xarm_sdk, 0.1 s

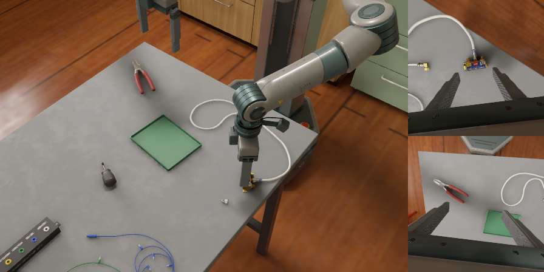R 602 -13 235, 0 0 -100, 0 100 0, 128. L 696 410 59, 0 0 -100, 72 69 0, 80. Camera 1288 821 1020, -48 -45 -76, -69 72 0
right.set_servo_cartesian([602.4, -13.1, 234.8, -179.9, -0.1, 179.9])
right.set_gripper_position(850)
left.set_servo_cartesian([696.0, 410.3, 59.3, -180.0, 0.0, 134.0])
left.set_gripper_position(532)

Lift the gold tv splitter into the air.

right.set_servo_cartesian([602.2, -12.7, 234.9, -179.9, 0.0, 179.9])
left.set_servo_cartesian([695.8, 411.8, 36.8, -179.9, 0.0, 133.9])
